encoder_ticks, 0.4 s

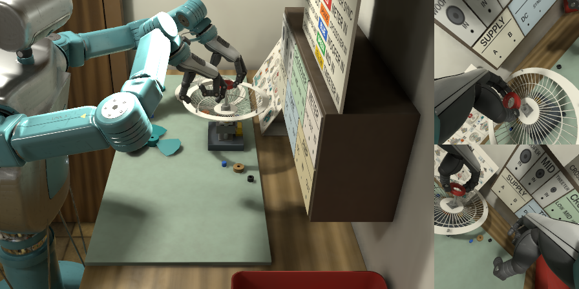R joints 116 12 -73 93 67 -99 72, 549 5 1057, 0 -1 -100, 100 8 0, 40, tips 15 9 115, 15 84 117, 6 44 74. L joints 97 42 -58 98 63 -90 38, 613 209 1013, 0 0 -100, -99 16 0, 39, tips 15 -19 124, 23 -72 125, 6 -74 125. Torso joints 191. Base. Camera 572 -1144 1671, 1 84 -54, 100 -1 1
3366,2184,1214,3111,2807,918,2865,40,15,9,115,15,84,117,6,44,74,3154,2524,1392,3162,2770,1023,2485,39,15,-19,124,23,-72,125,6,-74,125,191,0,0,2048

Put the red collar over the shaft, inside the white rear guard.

3366,2184,1214,3111,2807,918,2865,39,15,9,115,15,84,117,6,44,74,3149,2526,1391,3167,2767,1027,2488,24,16,-28,123,23,-68,124,6,-69,123,191,0,0,2048
